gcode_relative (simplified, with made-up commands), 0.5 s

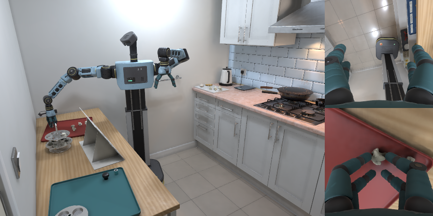R 69 -732 31, 0 0 -100, -84 -54 0, 23, tips 19 -20 131, 19 19 131, -19 12 130, -19 -14 130. L 514 161 408, 0 0 -100, 0 -100 0, 112, tips 19 66 131, 19 -66 131, -19 -66 131, -19 66 131. Base. Camera 1960 -153 760, -93 19 -33, 21 98 -3

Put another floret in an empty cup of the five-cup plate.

T1 G91 G1 X44.3 Y22.6 Z57.5 A0.0 B0.1 C-1.1 S7.0
T1 M100 (thumb) 0.0 -0.1 0.6
T1 M100 (index) 0.0 -1.0 -0.2
T1 M100 (middle) 0.0 -0.4 -0.1
T1 M100 (ring) 0.0 0.3 0.0
